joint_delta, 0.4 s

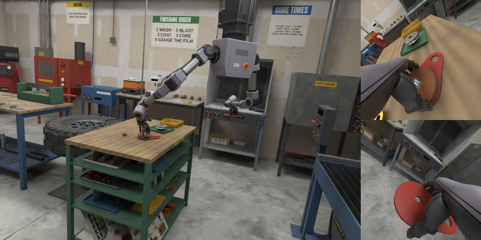R joints -6 14 88 -23 -61 65, 424 -448 105, 3 -5 -100, 59 -80 6, 96, tips 14 -5 124, 27 116 118, 5 104 125, -16 103 123, -40 103 102. L joints -21 50 64 106 -48 -91, 221 566 22, -5 1 -100, -77 63 4, 93, tips 15 -6 125, 27 -114 119, 5 -113 122, -16 -110 120, -40 -101 104. Torso joints 700. Base. Camera -1366 1192 536, 85 -49 -21, -48 -87 9

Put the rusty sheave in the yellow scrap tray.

R500499503499497498489t500526501i502484506m500483501r499493502l500500500 L490510509517505503485t503461493i499521506m500515503r500506502l499500500
